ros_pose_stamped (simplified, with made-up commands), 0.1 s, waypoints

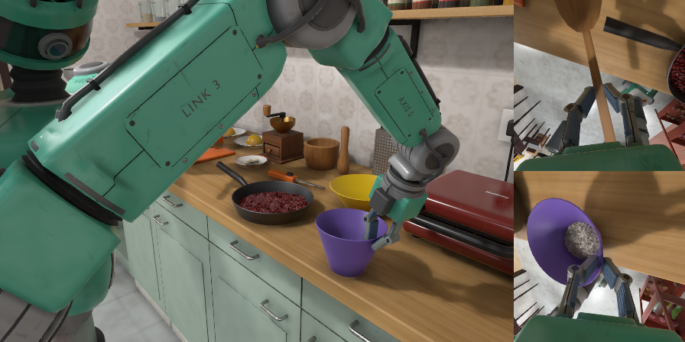R 550 -50 95, -8 34 -94, 21 -92 -34, 6. L 341 519 146, -19 10 -98, 71 -67 -21, 16. Base. Camera 140 -589 469, 30 89 -34, 94 -33 -2
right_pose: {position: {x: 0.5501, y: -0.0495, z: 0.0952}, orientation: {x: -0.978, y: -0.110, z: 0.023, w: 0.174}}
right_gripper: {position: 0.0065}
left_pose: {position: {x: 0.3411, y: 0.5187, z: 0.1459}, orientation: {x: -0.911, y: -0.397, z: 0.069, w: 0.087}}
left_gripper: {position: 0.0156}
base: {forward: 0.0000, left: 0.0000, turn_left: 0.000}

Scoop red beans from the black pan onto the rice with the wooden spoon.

right_pose: {position: {x: 0.5499, y: -0.0498, z: 0.0954}, orientation: {x: -0.979, y: -0.110, z: 0.020, w: 0.170}}
right_gripper: {position: 0.0000}
left_pose: {position: {x: 0.3470, y: 0.4861, z: 0.1613}, orientation: {x: -0.976, y: -0.160, z: 0.118, w: 0.087}}
left_gripper: {position: 0.0000}
base: {forward: 0.0001, left: -0.0006, turn_left: 0.000}
